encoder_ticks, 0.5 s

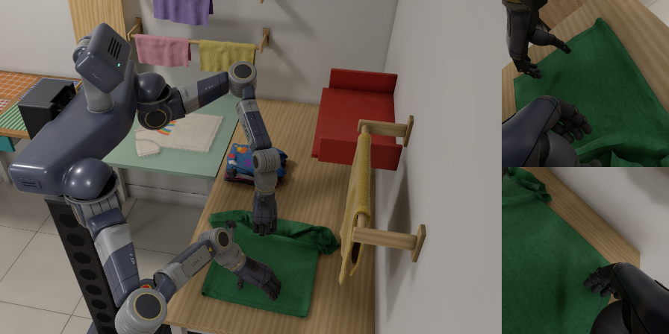R joints 48 71 -112 109 26 -65 79, 469 -134 830, 1 1 -100, 100 4 1, 85, tips 15 -3 124, 21 97 125, 4 97 125, -13 97 122, -28 98 106. L joints 28 97 -113 92 104 -53 -28, 441 79 878, -3 36 -93, -8 93 36, 35, tips 15 -22 124, 21 -71 125, 4 -72 125, -12 -73 122, -28 -74 109. Torso joints 568. Base. Camera 591 -945 1982, -13 75 -64, 99 17 0
2589,2858,771,3288,2349,1314,2949,85,15,-3,124,21,97,125,4,97,125,-13,97,122,-28,98,106,2362,3149,767,3090,3235,1446,1733,35,15,-22,124,21,-71,125,4,-72,125,-12,-73,122,-28,-74,109,568,0,0,2048

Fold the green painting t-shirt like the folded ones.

2583,2851,760,3284,2332,1298,2986,85,15,-3,124,21,96,125,4,96,125,-12,97,121,-28,98,105,2350,3150,763,3085,3232,1441,1741,34,15,-22,124,21,-72,125,4,-72,125,-12,-73,122,-28,-74,109,568,0,0,2048
